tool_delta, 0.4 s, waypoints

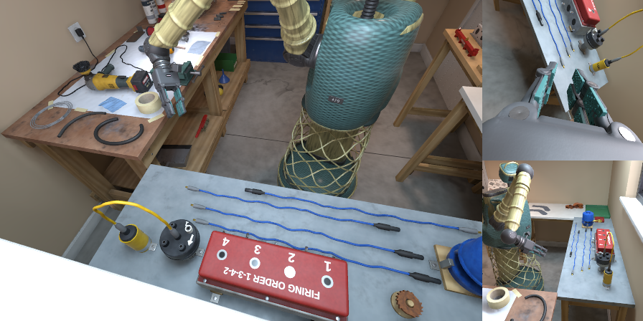R -276 501 634, 24 64 -73, -74 -37 -56, 30. Base. Camera 1536, -6 79 61, 100 8 0

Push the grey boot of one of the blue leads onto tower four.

R556536596527481462500 B500500500
